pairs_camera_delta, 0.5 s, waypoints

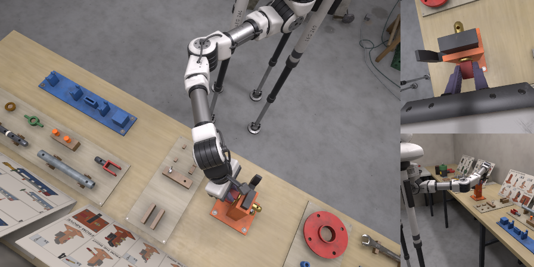R 96 178 825, 34 58 74, -50 78 -38, 23. Base. Camera 987, 8 -40 -91

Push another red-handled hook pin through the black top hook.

position x=+2 y=+0 z=-1 rotation rx=-0.5 ry=+0.1 rz=-0.1 grip=+24 | base forward=+1 left=+0 turn_left=+0.0
